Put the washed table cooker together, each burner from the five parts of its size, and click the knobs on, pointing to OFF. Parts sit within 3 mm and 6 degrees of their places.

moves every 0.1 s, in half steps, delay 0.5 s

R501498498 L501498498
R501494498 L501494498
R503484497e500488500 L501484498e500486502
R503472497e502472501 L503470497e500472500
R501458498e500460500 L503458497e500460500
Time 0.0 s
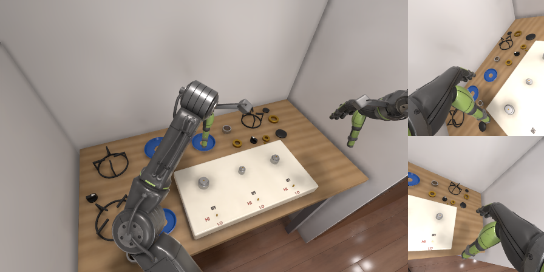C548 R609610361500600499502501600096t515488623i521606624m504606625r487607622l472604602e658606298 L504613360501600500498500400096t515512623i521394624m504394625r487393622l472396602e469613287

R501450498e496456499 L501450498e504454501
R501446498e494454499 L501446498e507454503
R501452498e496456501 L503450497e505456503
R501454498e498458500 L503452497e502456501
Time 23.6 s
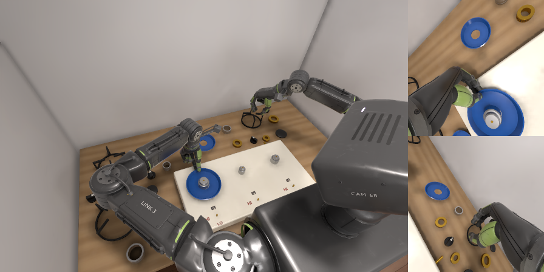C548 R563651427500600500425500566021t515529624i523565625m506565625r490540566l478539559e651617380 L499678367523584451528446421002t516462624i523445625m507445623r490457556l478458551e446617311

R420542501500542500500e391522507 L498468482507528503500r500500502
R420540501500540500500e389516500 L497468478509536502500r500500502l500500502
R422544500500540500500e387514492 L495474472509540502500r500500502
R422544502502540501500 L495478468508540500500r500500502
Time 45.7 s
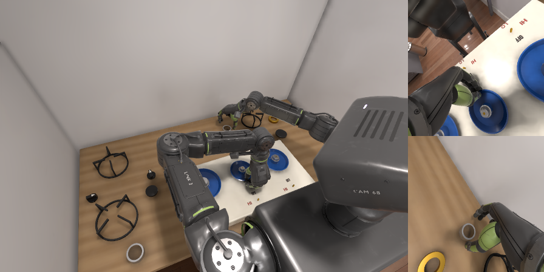C548 R534685439500600499421501562066t515506625i524587625m506587625r490540566l478539559e619635385 L549679355484592536467461586000t514458623i523447625m505446624r490457556l478458551e480618341

R501532496 L500494498t500502500i500498500m500498500
R501530496t500505500i500494500m500494500 L500494498t500503499i500496500m499496500
R500522498t500511500i500488500m500488500 Lt500507500i500493500m500493500r500501502l500501501
R500514498t500511500m500488500 Lt501508500i500493500m500492501r500502506l501502505
R500504498t500510500i500489500m500488500 Lt501505501i501496500m501495501r500501504l500501503
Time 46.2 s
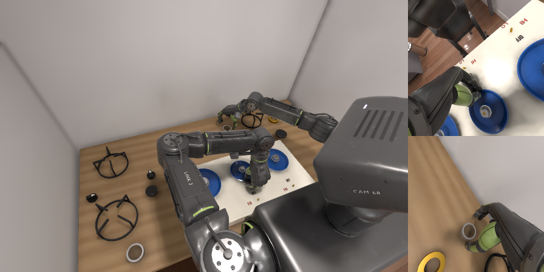C548 R534687439500600499421501562066t515506625i524587625m506587625r490540566l478539559e619636385 L549679355484592536467461586000t514459624i523447625m506446624r490457556l478458551e480618341

Rt500509500i500495500m500495500 Li500499500m501501500r500502504l501502505
Rt500500499i500499500m500499500 Lm500502500r500501505l501501504
Rt501506499i499498499m500498499r500500498l500500499 Lm500502500
Rt501512498i499494499m500495498r500500497l501500497 Lr500499503
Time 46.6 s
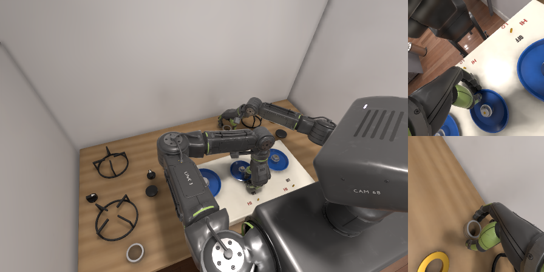C548 R534694439500600499421500562051t515513625i524579626m506579625r490540566l478539559e618639384 L549678355484592536467461586009t514464624i523441625m505440624r490458557l478458552e480617341

Rt501514498m500494498 Lr500500502l500500501
Rt501516498i499492499m500492498r500500497l501501497 Li501500500l500500501
Ri499491498r500500497l501500498 Lr500500501
R499494496l500500498
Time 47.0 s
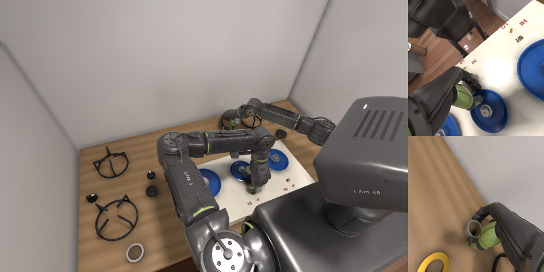C548 R534694439500600500421500562044t515516625i524575626m506575626r490540566l478539559e618639384 L549678355484592536467461586014t515468624i523439625m506439625r490460563l479461558e480617341

R501480494500498500500t501515497r500500497l500500498 L499494496
R504460491500496500500 L501490494
R519446475500488500500i499493499r499500497l500501498 L502484491
R533442455500478500500 L500480492
R546444442500470500500 L494470493500496500500
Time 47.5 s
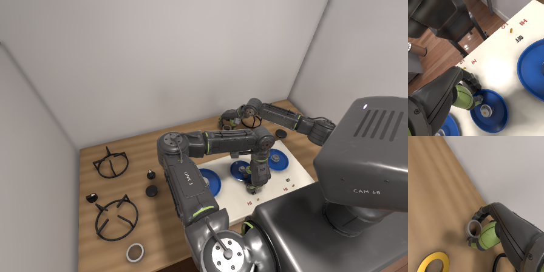C548 R534694439500600500421500562041t515517625i524574625m506574625r491540562l479540556e618639384 L549678355484592536467461586014t515468624i524439625m506439625r490460566l478461559e480617341

R551450437500464500500i499492499r500501499l500501498 L483464498500492498500e482478492
R554456432500462498500 L461464499497482497500e460476481
R553460430500462498500e567482486 L445466501495472497500e446486470
R553462428498462499500r500501499e564480483 L434472501493466496500e440494463
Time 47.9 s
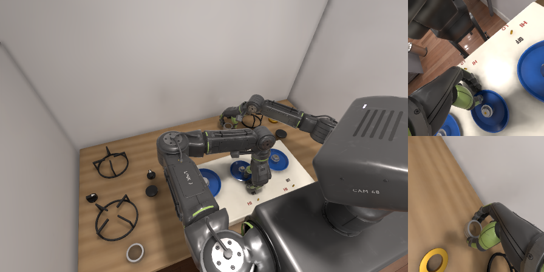C548 R536687437499600500419500558041t515517624i524573625m506573625r491540559l479540553e622637384 L549677354484592536467461586014t515468624i524439625m506439625r490460566l478461559e480617341

R555464429498462500500e561482479 L432476500493464496500
R557470429498462500500e558488476 L432480500495464495500
R557472427498462499500r500502499e556488474 L432482500495466495500
R559474426500462498500e553484473 L433482502495466495500
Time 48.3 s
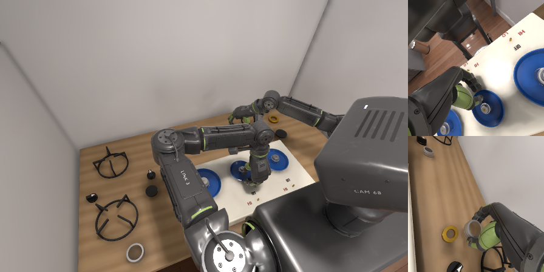C548 R547677424500600500407500537041t515517624i524574626m506573625r490540557l478541551e637634383 L545670354483592534461462584014t515468624i524439625m506439625r490460566l478461559e476612339

R559478426500462498500 L433484502495464495500
R558482425498462499500 L431486502497464495500
R556488425498462499500 L430488500496464493500
R554496432498466500500 L430488500496464493500
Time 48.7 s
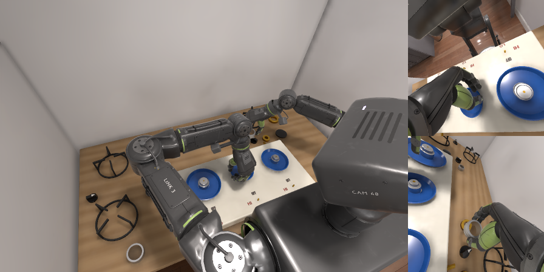C548 R557671412499600500401499514041t515517624i524574626m506573625r490541557l478541551e651630378 L532665354479594526442467574014t515468624i524439625m506439625r490460566l478461559e462611330

R547504439498472500500 L430488500497466495500
R533512457498484499500 L430488500497466495500
R517516475498492499500 L428488501498464492500
R505512488 L428490501498464492500e472496443
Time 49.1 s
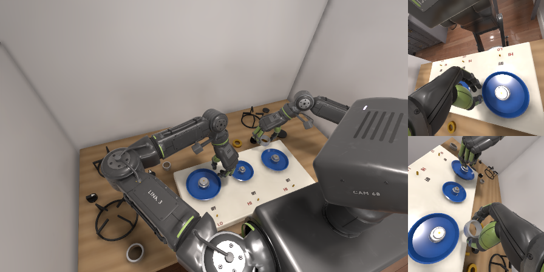C548 R571665394500600500402500483041t515517624i524574626m506573625r490543556l478541551e663627371 L516662355478596515421473555014t515468624i524439625m506439625r490460566l478461559e451611318

R501506496 L428492501498464492500e479494445
L430490500499466494500
L432488498501466494500
L430490498501464494500
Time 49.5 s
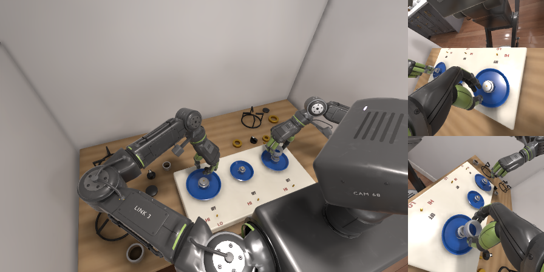C548 R581666382500600500407500464041t515517624i524574626m506573625r490543556l478541551e671625365 L501659355480598507408479533014t515468624i524439625m506439625r490460566l478461559e443612305

L430492498501464494500
L430492500503464493500
L430492500503464493500
L430492498503466493500
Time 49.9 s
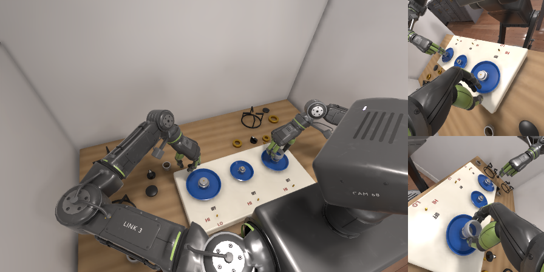C548 R582668381500600499407500462041t515517624i524574626m506573625r490543556l478541551e672625364 L488658355484599501402484510014t515468624i524439625m506439625r490460566l478461559e438611293

L432492498503466493500
L432492498503464493500
L432492500503466493500e497494472
L432492500503472495500
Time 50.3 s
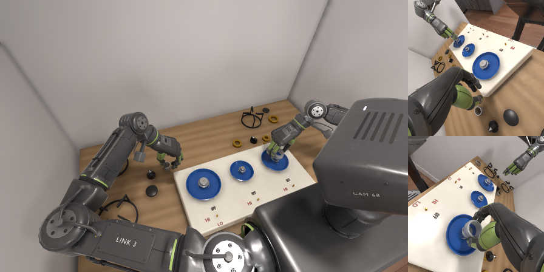C548 R582668381500600499407500462041t515517624i524574626m506573625r490543556l478541551e672625364 L473656356490599498402490484014t515468624i524439625m506439625r490460566l478461559e435612283

L438492498503478497500
L454496498502486500500
L471496499
L487496499
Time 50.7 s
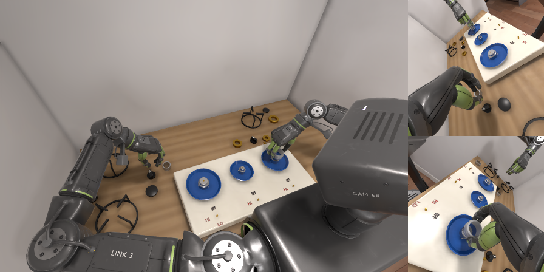C548 R582668381500600499407500462041t515517624i524574626m506573625r490543556l478541551e672625364 L458655356496600498409496458014t515468624i524439625m506439625r490460566l478461559e434613275

hold
hold
hold
hold
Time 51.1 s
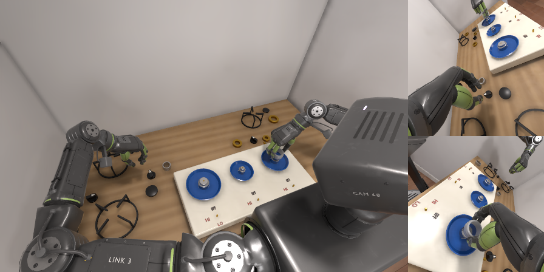C548 R582668381500600499407500462041t515517624i524574626m506573625r490543556l478541551e671625364 L443654356501600500420500441014t515468624i524439625m506439625r490460566l478461559e434612272

R502498500 L502498500
R504498499 L504498499
R504498499 L504498499
hold
hold
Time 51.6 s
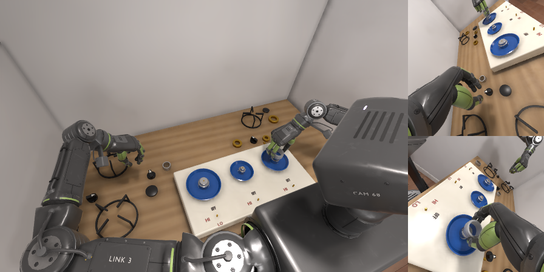C548 R582668381500600499407500462041t515517624i524574626m506573625r490543556l478541551e671625364 L441653356500600500420500440014t515468624i524439625m506439625r490460566l478461559e434612272

R502502500
R504508501
R504522499
R503532497
R501534498
R501532498
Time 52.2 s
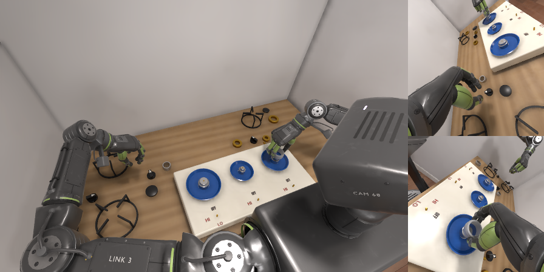C548 R582668381500600499407500462041t515517624i524574626m506573625r490543556l478541551e672625364 L441653357500600500420500440014t515468624i524439625m506439625r490460566l478461559e434612272

R502526500
R502514501
hold
R504500499
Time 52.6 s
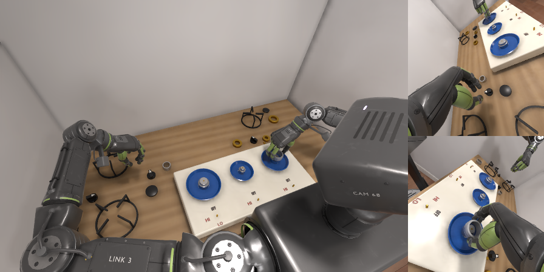C548 R582673382500600499407500462041t515517624i524574626m506573625r490543556l478541551e672626363 L441653356500600500420500440014t515468624i524439625m506439625r490460566l478461559e434612272

hold
hold
Rt500507499i500496499m500496499 L504500483502506500500
Rt501500500i500499500m500499500 L508504463502514500500t500506500i500494500m500493500
